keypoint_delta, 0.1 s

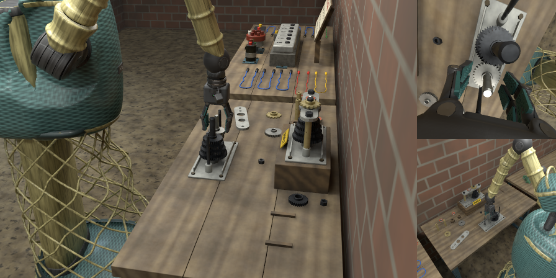R 12 665 1449, -1 100 1, -98 -1 21, 66. Base. Camera 784, -1 44 90, 100 3 0

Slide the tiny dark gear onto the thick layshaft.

R502461495507501499494500502 B500500500
